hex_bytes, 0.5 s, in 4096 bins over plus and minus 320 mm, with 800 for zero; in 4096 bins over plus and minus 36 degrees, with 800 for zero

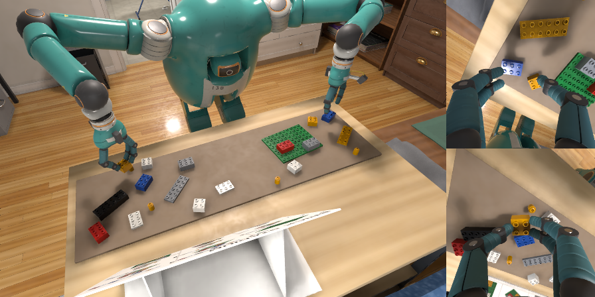R -328 579 548, 0 100 0, 57 0 82, 25, tips 0 -21 145, 12 22 146, -12 21 146. L 350 572 786, 0 100 -2, -60 -1 -80, 55, tips 0 37 145, 12 -36 146, -12 -36 146. Base. Camera 1436, -3 70 71, 100 5 0

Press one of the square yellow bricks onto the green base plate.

5E2AE97E07F780A9BDEA780080080080080080080080080081878B8857F08009168F4800800800800800800800800800800800800
